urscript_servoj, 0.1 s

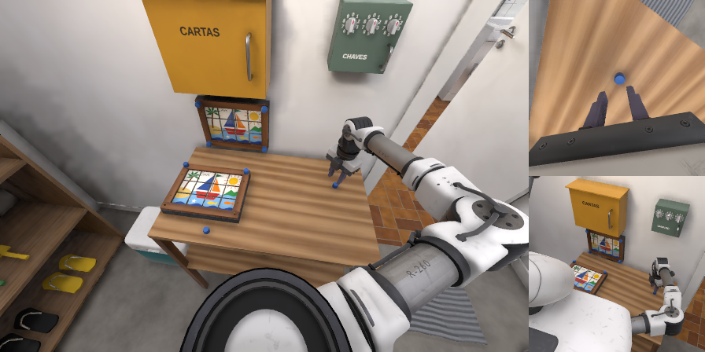R joints 71 94 -101 88 -85 78 71, 743 -260 58, 2 2 -100, -82 -57 -2, 34. Torso joints 648. Base. Camera 248 1 636, 65 1 -76, 2 -100 0
servoj([1.2395, 1.6335, -1.7568, 1.5365, -1.4893, 1.3675, 1.2427])
rq_move(177)
set_torso([0.648])
set_base([0.000, 0.000, 0.0000])

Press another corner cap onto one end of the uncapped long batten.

servoj([1.2431, 1.6258, -1.7684, 1.5121, -1.4977, 1.3583, 1.2855])
